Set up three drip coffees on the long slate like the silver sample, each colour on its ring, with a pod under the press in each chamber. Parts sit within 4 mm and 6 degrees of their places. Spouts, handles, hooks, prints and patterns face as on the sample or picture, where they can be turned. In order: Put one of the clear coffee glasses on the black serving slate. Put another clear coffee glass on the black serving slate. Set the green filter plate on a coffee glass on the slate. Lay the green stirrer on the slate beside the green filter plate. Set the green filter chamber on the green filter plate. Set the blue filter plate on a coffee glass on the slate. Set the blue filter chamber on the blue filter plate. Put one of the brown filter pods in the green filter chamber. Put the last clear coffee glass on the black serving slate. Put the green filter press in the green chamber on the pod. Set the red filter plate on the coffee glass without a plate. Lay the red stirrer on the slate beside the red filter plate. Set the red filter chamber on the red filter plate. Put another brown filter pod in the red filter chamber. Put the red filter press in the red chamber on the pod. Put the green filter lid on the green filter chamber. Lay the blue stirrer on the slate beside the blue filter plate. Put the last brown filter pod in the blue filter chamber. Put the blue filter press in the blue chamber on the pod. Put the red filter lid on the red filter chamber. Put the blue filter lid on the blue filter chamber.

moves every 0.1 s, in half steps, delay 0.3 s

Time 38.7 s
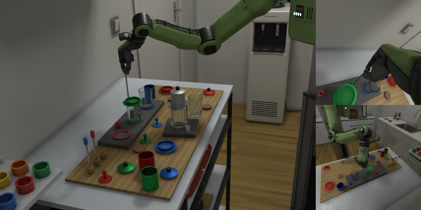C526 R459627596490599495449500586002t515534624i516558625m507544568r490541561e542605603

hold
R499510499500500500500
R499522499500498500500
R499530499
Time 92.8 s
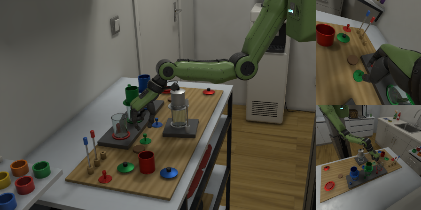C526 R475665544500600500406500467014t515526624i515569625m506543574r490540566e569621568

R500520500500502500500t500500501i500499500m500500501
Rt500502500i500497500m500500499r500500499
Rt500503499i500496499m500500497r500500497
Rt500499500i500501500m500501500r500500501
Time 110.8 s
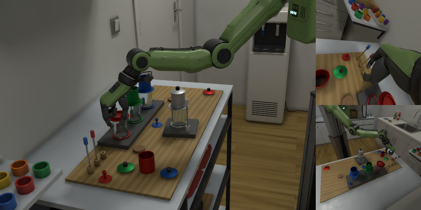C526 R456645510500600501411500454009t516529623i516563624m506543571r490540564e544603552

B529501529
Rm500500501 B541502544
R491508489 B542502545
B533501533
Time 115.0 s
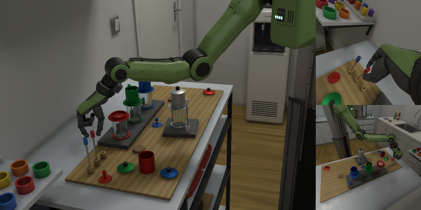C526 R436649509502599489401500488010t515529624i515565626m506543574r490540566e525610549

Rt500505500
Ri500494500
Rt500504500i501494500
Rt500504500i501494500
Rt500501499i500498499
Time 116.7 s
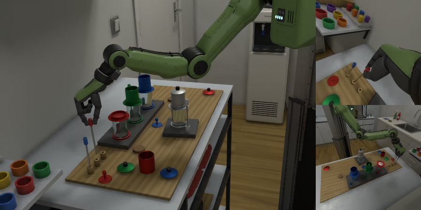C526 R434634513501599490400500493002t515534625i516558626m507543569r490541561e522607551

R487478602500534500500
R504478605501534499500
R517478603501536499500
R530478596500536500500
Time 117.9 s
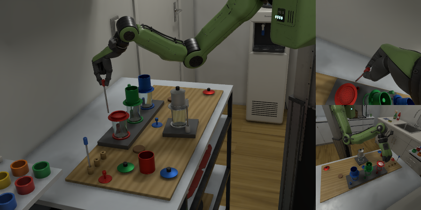C526 R444625562494599491417500555002t515534625i516558626m507543569r490541561e527611585

R506504503
hold
R500500500500500500500
hold
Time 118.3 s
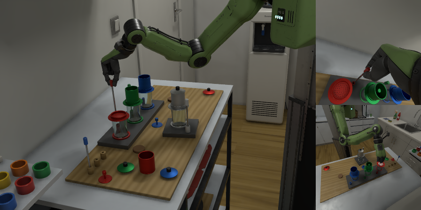C526 R448627565494599492421500561002t515534625i516558626m507543569r490541561e529612588

hold
R499512501
R499522501
R499530501500498500500
R500528500500496500500
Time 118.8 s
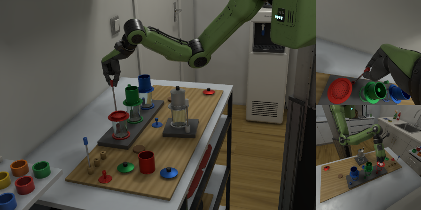C526 R448628566494599492421500561002t515534625i516558626m507543569r490541561e529612588

R500528500
R499526499500496500500
R500522500
R501518499
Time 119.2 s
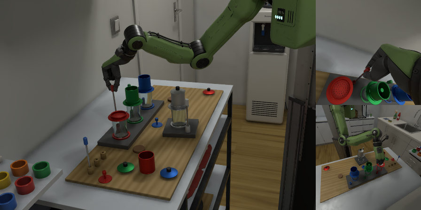C526 R448635566494599492420500559002t515534625i516558626m507543569r490541561e532614589

R500512500500498500500
R500512500
R500510500
R501510499
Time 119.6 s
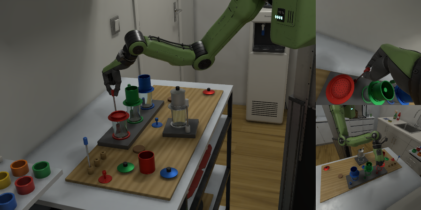C526 R448638566495599492419500558002t515534625i516558626m507543569r490541561e533615589

hold
hold
hold
R503500500497506497500
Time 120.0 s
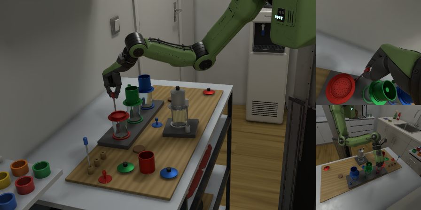C526 R448640566495599491418501558002t515534625i516558626m507543569r490541561e534616589

R506504497494512494500t502505499i500495498
R506508497494512494500
R503510497t502504499i501496499
R501514499500502497500t501505499m500500501
R501516499
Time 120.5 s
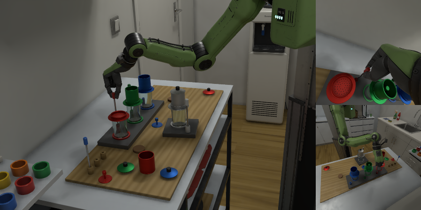C526 R449641565496599489422504562002t515533625i516558626m507543569r490541561e533616588

R500514500500498500500
R500510500t500503499i500497499
Rt500501500i500499500
Rt500499500i500501500
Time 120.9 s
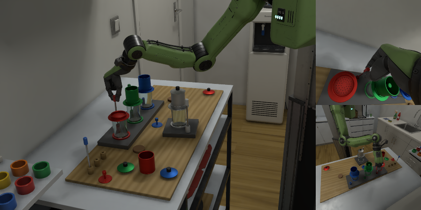C526 R449644565498599489422505563002t516533625i516558626m507543570r490541561e534616587

Rt500498500i500502500
Rt500497500i500503500
Rt500495500i499505500
Rt500494499i499508499m500500502r500499502
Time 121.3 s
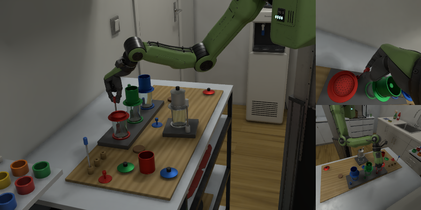C526 R449644565497599489422505562005t516532625i516559626m507543570r490541561e534616587

R501500499t499496499r500499503
Rm500500502r500499504
Ri500501500m500500502
R500498500t500501500m500500502
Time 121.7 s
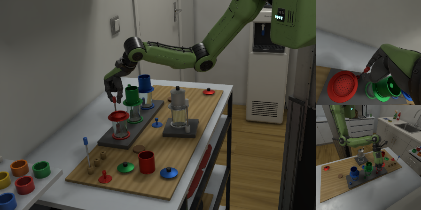C526 R449644565497599489422505562014t516526624i515566625m507543571r490540564e534616587

R500484500500502500500
R500468500500504500500
R500444497500506500500m499500501
R504430490t500495500i500504500
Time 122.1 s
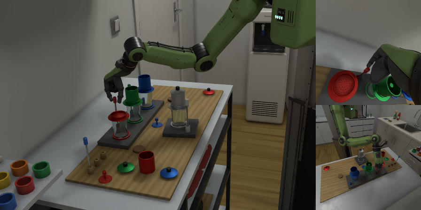C526 R449644565498599489422505563014t515527624i515567625m507543573r490540566e534616587

R512434470501492499500t500487500i500513500
R522452452501476499500t500479500i500521500
R527472437503466500500
R527488435503462500500
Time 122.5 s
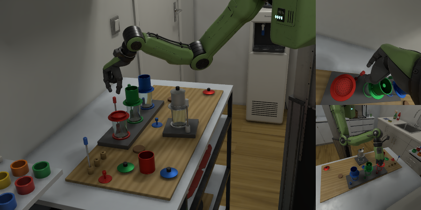C526 R451630561498599489421505561024t515520624i515575626m506543574r490540566e530614586

R527502435503462500500
R527510435503460500500
R526520436503460500500
R526530436503462500500
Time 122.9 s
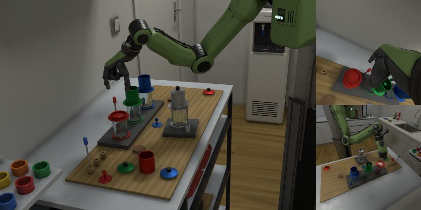C526 R455628550500600491409504542045t515506624i515588625m506543574r490540566e532617580

R527536437503462500500
R527540437503462500500
R529542436503460500500
R527542435503460503500
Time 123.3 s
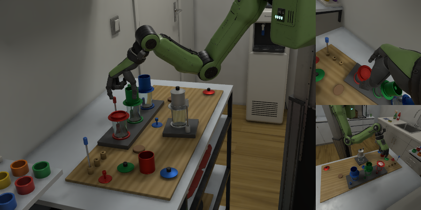C526 R462634536502600494401503512046t515505624i515588625m506543574r490540566e538622573

R529542433503460503500
R530544432503462503500
R531546427501462501500
R533548426501462501500
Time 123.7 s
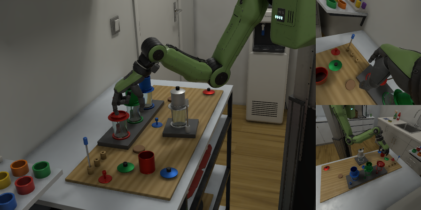C526 R467643523502600497401502484046t515505624i515588625m506543574r490540566e545626565

R534546424501464501500
R534546427500466503500
R529540436500472503500
R523532450501478501500
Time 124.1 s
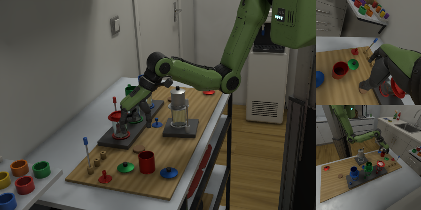C526 R474652509502600500409501459046t515505624i515588625m506543574r490540566e553629556

R516522463500484500500
R511514474500490500500
R505508489
hold
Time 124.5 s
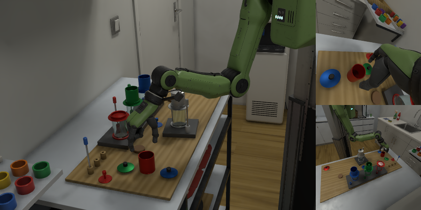C526 R478658500500600500416501446046t515505624i515588625m506543574r490540566e558629549

hold
hold
R500510497
R500522497t500504500i500496500
R500532500t500505500
